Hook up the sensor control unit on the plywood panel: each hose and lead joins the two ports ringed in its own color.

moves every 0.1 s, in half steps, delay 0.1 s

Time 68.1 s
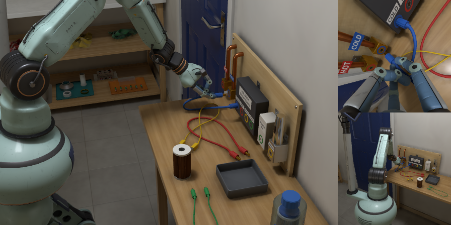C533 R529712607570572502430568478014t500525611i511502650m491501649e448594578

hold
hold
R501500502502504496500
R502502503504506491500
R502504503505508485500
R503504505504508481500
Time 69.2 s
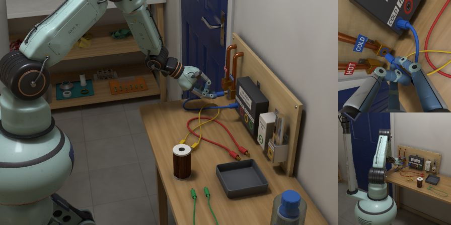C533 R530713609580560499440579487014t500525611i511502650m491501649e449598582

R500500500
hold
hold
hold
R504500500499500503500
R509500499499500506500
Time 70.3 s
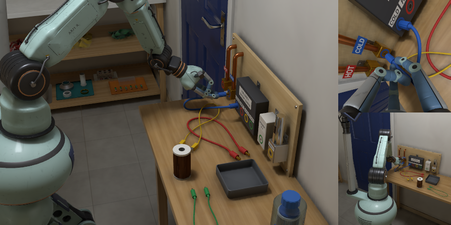C533 R532713609578562498438577486014t500525611i511502650m491501649e450598582

hold
Ri490499496
hold
hold
Rt500500499
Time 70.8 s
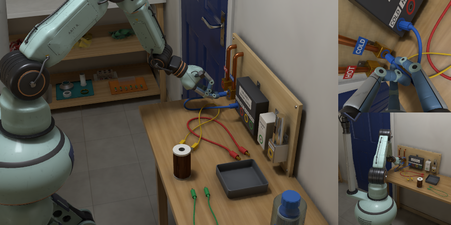C533 R532713609578562498438577486014t500525610i511502650m492502649e450598581

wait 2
R504500502
R507500503
R511498503
R515498502
R518500503
R521500503t500500502
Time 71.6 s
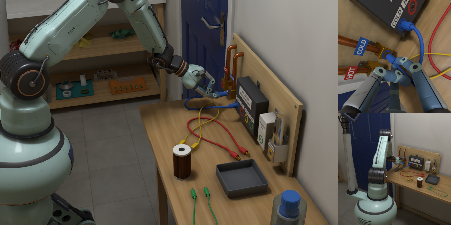C533 R533712609578563498438577486015t500526609i512504650m492503649e450598581

R519498504
R522494505t500500501i490496496m509494495
R527496505i489494495m509492495
R528498504i489494495m509492495
R525498503
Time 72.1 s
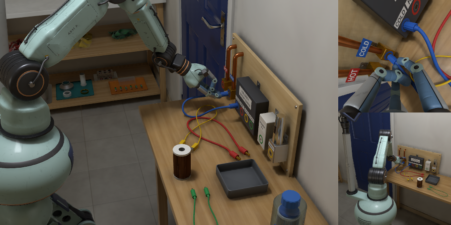C533 R535712610577563498437577486018t500526610i513508651m493508650e450599581

hold
hold
hold
hold
R524498501
R526496500
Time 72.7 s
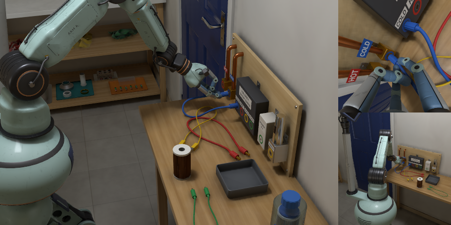C533 R535712610577563498437576486020t500526610i513509651m494510650e450599581

R529496501
R529496501
R530496502
R526496500
hold
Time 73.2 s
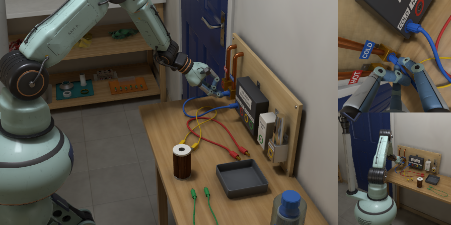C533 R537711611577564499437576486021t500525610i514510652m494511650e451599581

hold
hold
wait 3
R518502498
R511504498
R505508497
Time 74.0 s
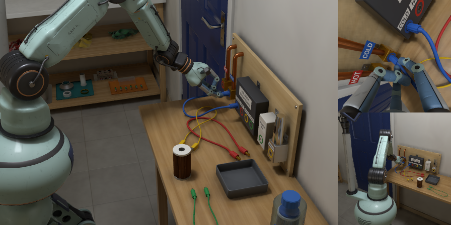C533 R537711610577564499437576486021t500525610i513510651m493511650e451599581

R501508494
R497508495
R494508494t500500501i488496496m509493495
Ri489498497m510495496
R499502498i490500498m511498496
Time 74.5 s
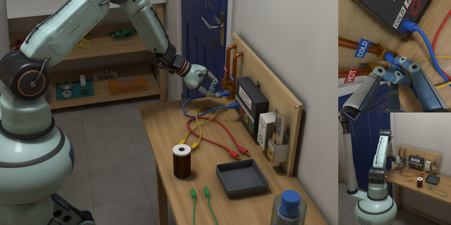C533 R535713610578562499438577486015t500525611i512501650m491502649e451599581

Ri491500498m511499496
Ri490499498
Ri502502500m494504500
Ri507507500m490508500
Rt500500499i509509500m491509500
Ri508508500m493506500
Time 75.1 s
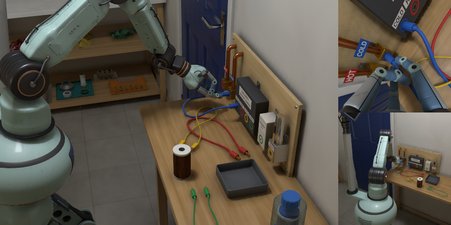C533 R535713609578562498438577486021t500525611i514504651m486506649e451599581

Rt500500499i501502498m499501499
Ri497500497m502499498
Ri497499497m503499498
Rt500500501i498500498
Rm501500499
Ri500501499
hold
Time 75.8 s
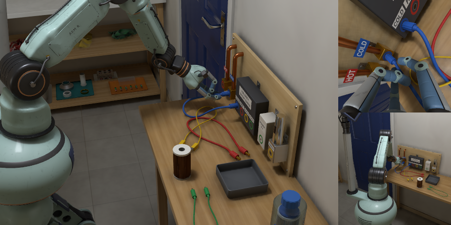C533 R535713609578562498438577486024t500526611i515508647m485509647e451599581

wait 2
R497496499
R494490499
R490480495
R490472488502506499500
R494468471502514499500
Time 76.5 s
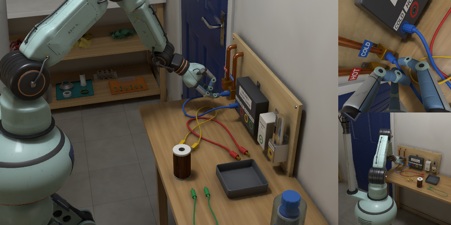C533 R533710609578562498438577486024t500526611i515509647m485509647e449597581

R501468452502522499500
R510474430502534499500
R517480411502544499500
R523490398501552502500
R527496389502558503500
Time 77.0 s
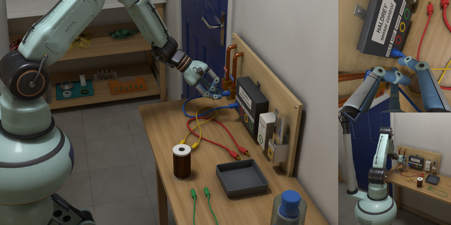C533 R535703590575562477438578506024t500526611i515509647m485509647e448592576

R529502385505560504500
R529508388508560505500
R527518396509558506500
R524528407509552506500
R520540426508542505500
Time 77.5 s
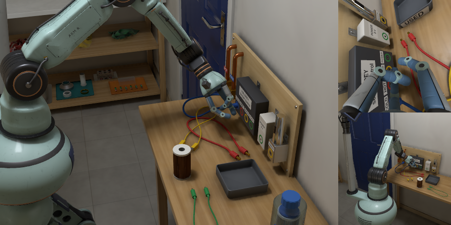C533 R542705560550567446448574543024t500526611i515509647m485509647e456598570

R514550447506530506500
R509552469503518505500
R505548485500510504500
R501534494499504503500
R502522499499502503500
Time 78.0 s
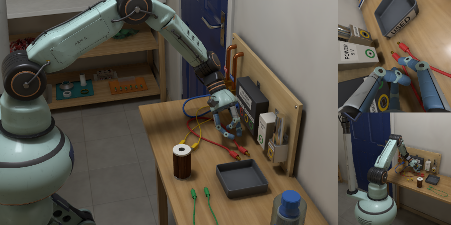C533 R544718549535571439455570556024t500526611i515509647m485509647e465610566

R500512500
hold
hold
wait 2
R506506494
R510516486
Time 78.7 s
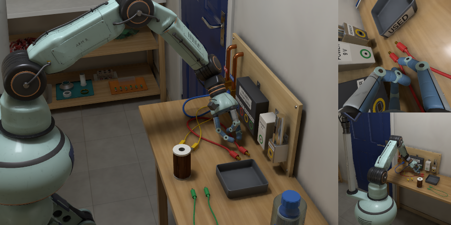C533 R544720549534572439455569556024t500526611i515509647m485509647e466613567

R514526484
R511530488
R506526491
R502518496
hold
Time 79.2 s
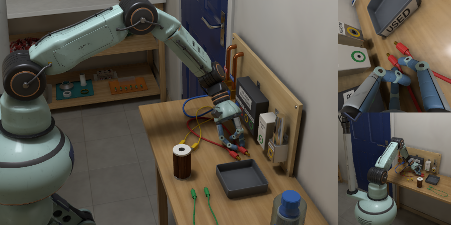C533 R547726546534572439454569556024t500526611i515509647m485509647e469618565

hold
hold
Rm499501500
Rm499502500
hold
Rm499502500
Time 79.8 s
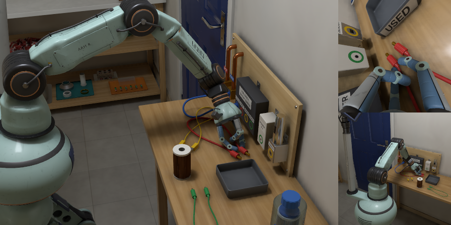C533 R547727546534572439454569556024t500526611i515509647m485508646e469619565

Rm499502500
Ri492495500
Ri490495499m512494499
Rm511494500
Ri495497498
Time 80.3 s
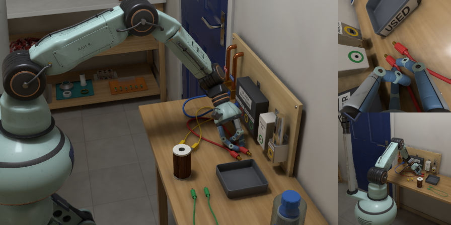C533 R547727546534572439454569556018t500526611i510505647m488507647e469619565

Ri491497496
Ri485497493
Ri480498490
Ri477498487
Ri477500486
